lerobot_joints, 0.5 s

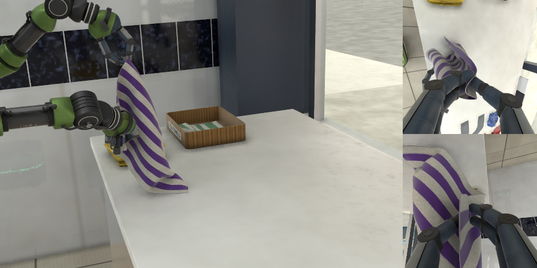R joints -6 -6 93 40 -35 -164, 526 -27 195, 16 77 -62, -98 21 0, 0, tips 0 -9 147, 12 6 147, -12 6 148. L joints -29 7 123 -23 -68 -163, 567 31 412, 43 -1 -90, 89 -12 43, 0, tips 0 7 145, 12 -2 146, -12 -5 147. Torso joints 840. Base. Camera 326 -1430 644, 28 91 -30, 95 -31 -5
{"right_j1.pos": -6.3, "right_j2.pos": -5.8, "right_j3.pos": 93.4, "right_j4.pos": 40.2, "right_j5.pos": -35.1, "right_j6.pos": -163.8, "right_grip.pos": 0, "right_thumb_x.pos": 0.0, "right_thumb_y.pos": -9.2, "right_thumb_z.pos": 146.5, "right_index_x.pos": 11.5, "right_index_y.pos": 6.3, "right_index_z.pos": 147.0, "right_middle_x.pos": -11.5, "right_middle_y.pos": 6.2, "right_middle_z.pos": 148.2, "left_j1.pos": -28.8, "left_j2.pos": 6.8, "left_j3.pos": 122.8, "left_j4.pos": -23.1, "left_j5.pos": -67.5, "left_j6.pos": -163.1, "left_grip.pos": 0, "left_thumb_x.pos": 0.0, "left_thumb_y.pos": 6.5, "left_thumb_z.pos": 144.7, "left_index_x.pos": 11.5, "left_index_y.pos": -2.5, "left_index_z.pos": 146.5, "left_middle_x.pos": -11.5, "left_middle_y.pos": -5.1, "left_middle_z.pos": 146.5, "t1.pos": 840.2, "forward.pos": 0.0, "left.pos": 0.0, "turn_left.pos": 0.0}

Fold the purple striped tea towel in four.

{"right_j1.pos": -6.3, "right_j2.pos": -5.8, "right_j3.pos": 93.4, "right_j4.pos": 40.2, "right_j5.pos": -35.1, "right_j6.pos": -163.8, "right_grip.pos": 0, "right_thumb_x.pos": 0.0, "right_thumb_y.pos": 4.9, "right_thumb_z.pos": 138.0, "right_index_x.pos": 11.5, "right_index_y.pos": -1.8, "right_index_z.pos": 141.4, "right_middle_x.pos": -11.5, "right_middle_y.pos": -3.7, "right_middle_z.pos": 141.3, "left_j1.pos": -28.8, "left_j2.pos": 6.8, "left_j3.pos": 122.8, "left_j4.pos": -23.1, "left_j5.pos": -67.6, "left_j6.pos": -163.1, "left_grip.pos": 0, "left_thumb_x.pos": 0.0, "left_thumb_y.pos": -16.2, "left_thumb_z.pos": 131.8, "left_index_x.pos": 11.5, "left_index_y.pos": 16.2, "left_index_z.pos": 136.6, "left_middle_x.pos": -11.5, "left_middle_y.pos": 13.9, "left_middle_z.pos": 136.5, "t1.pos": 840.2, "forward.pos": 0.0, "left.pos": 0.0, "turn_left.pos": 0.0}
